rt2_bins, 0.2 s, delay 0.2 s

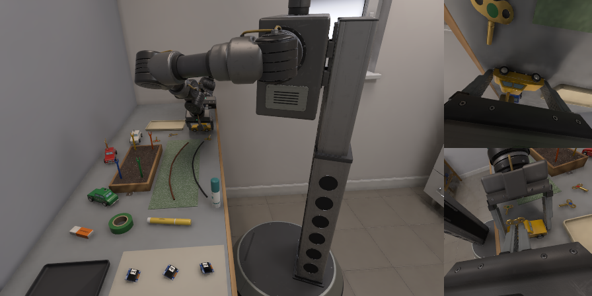R 465 -155 56, -24 80 -56, 96 29 0, 5. L 472 -131 19, 17 -55 -81, 95 30 0, 99. Base. Camera -34 904 520, 32 -82 -48, -94 -34 -3

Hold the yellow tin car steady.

0 128 128 133 128 128 128 254 128 128 128 128 128 128 39 128 128 128
